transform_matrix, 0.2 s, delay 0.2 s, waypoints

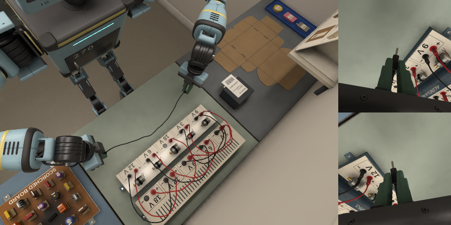R 484 -240 144, 5 24 -97, -97 23 0, 10. L 487 200 146, 6 -24 -97, 97 26 0, 10. Base. Camera 721 -186 923, -24 30 -92, 66 74 7
right matrix: -0.228 -0.972 0.053 0.484 -0.943 0.234 0.238 -0.240 -0.243 0.005 -0.970 0.144; gripper: 0.010
left matrix: -0.247 0.967 0.065 0.487 0.936 0.255 -0.241 0.200 -0.250 0.001 -0.968 0.146; gripper: 0.010
base: 0.000 0.000 0.000

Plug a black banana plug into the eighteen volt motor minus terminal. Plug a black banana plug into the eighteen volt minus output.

right matrix: -0.378 -0.908 0.182 0.539 -0.813 0.420 0.404 -0.243 -0.443 0.005 -0.896 0.174; gripper: 0.000
left matrix: -0.413 0.887 0.209 0.524 0.791 0.462 -0.400 0.148 -0.451 0.000 -0.892 0.169; gripper: 0.000
base: -0.001 0.000 0.000
